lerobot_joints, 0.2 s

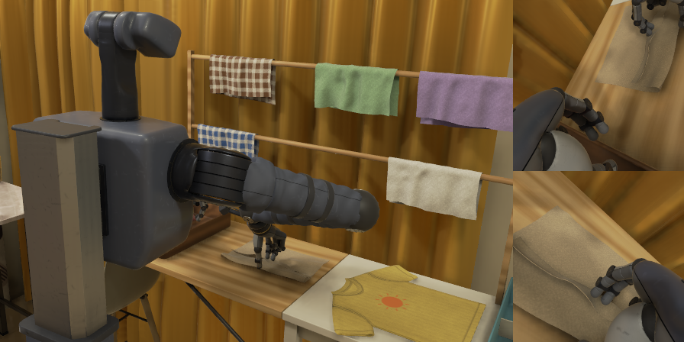R joints 67 41 -99 116 25 -75 91, 490 -127 27, 2 -1 -100, 100 -4 2, 50, tips 15 15 124, 24 80 125, 6 80 126, -10 40 66, -21 39 60. L joints 65 54 -79 114 63 -52 17, 498 137 102, 0 0 -100, -69 72 0, 30, tips 15 -25 124, 24 -69 125, 6 -69 125, -10 -40 66, -21 -39 60. Torso joints 701. Base. Camera -715 -689 680, 86 43 -28, 46 -89 4
{"right_j1.pos": 67.4, "right_j2.pos": 41.4, "right_j3.pos": -98.9, "right_j4.pos": 116.5, "right_j5.pos": 24.5, "right_j6.pos": -75.0, "right_j7.pos": 91.4, "right_grip.pos": 52, "right_thumb_x.pos": 15.3, "right_thumb_y.pos": 14.7, "right_thumb_z.pos": 124.3, "right_index_x.pos": 24.2, "right_index_y.pos": 79.7, "right_index_z.pos": 125.4, "right_middle_x.pos": 6.1, "right_middle_y.pos": 79.6, "right_middle_z.pos": 125.7, "right_ring_x.pos": -9.6, "right_ring_y.pos": 40.4, "right_ring_z.pos": 65.5, "right_little_x.pos": -21.5, "right_little_y.pos": 38.9, "right_little_z.pos": 59.7, "left_j1.pos": 64.9, "left_j2.pos": 53.9, "left_j3.pos": -78.7, "left_j4.pos": 114.4, "left_j5.pos": 62.9, "left_j6.pos": -51.7, "left_j7.pos": 16.9, "left_grip.pos": 31, "left_thumb_x.pos": 14.9, "left_thumb_y.pos": -24.5, "left_thumb_z.pos": 124.5, "left_index_x.pos": 23.7, "left_index_y.pos": -69.2, "left_index_z.pos": 125.2, "left_middle_x.pos": 6.5, "left_middle_y.pos": -69.0, "left_middle_z.pos": 124.8, "left_ring_x.pos": -9.7, "left_ring_y.pos": -40.3, "left_ring_z.pos": 66.1, "left_little_x.pos": -21.4, "left_little_y.pos": -39.1, "left_little_z.pos": 59.7, "t1.pos": 701.4, "forward.pos": 0.0, "left.pos": 0.0, "turn_left.pos": 0.0}

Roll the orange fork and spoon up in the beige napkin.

{"right_j1.pos": 66.7, "right_j2.pos": 41.2, "right_j3.pos": -100.0, "right_j4.pos": 115.7, "right_j5.pos": 22.7, "right_j6.pos": -73.8, "right_j7.pos": 92.3, "right_grip.pos": 52, "right_thumb_x.pos": 15.4, "right_thumb_y.pos": 14.5, "right_thumb_z.pos": 124.3, "right_index_x.pos": 24.2, "right_index_y.pos": 79.7, "right_index_z.pos": 125.4, "right_middle_x.pos": 6.1, "right_middle_y.pos": 79.7, "right_middle_z.pos": 125.7, "right_ring_x.pos": -9.6, "right_ring_y.pos": 40.5, "right_ring_z.pos": 65.2, "right_little_x.pos": -21.0, "right_little_y.pos": 38.9, "right_little_z.pos": 59.1, "left_j1.pos": 64.9, "left_j2.pos": 53.9, "left_j3.pos": -78.7, "left_j4.pos": 114.4, "left_j5.pos": 62.9, "left_j6.pos": -51.7, "left_j7.pos": 16.9, "left_grip.pos": 31, "left_thumb_x.pos": 15.1, "left_thumb_y.pos": -24.8, "left_thumb_z.pos": 124.5, "left_index_x.pos": 23.7, "left_index_y.pos": -69.3, "left_index_z.pos": 125.2, "left_middle_x.pos": 6.4, "left_middle_y.pos": -69.0, "left_middle_z.pos": 124.8, "left_ring_x.pos": -9.8, "left_ring_y.pos": -40.1, "left_ring_z.pos": 65.5, "left_little_x.pos": -20.9, "left_little_y.pos": -39.2, "left_little_z.pos": 58.9, "t1.pos": 701.8, "forward.pos": 0.0, "left.pos": 0.0, "turn_left.pos": 0.0}
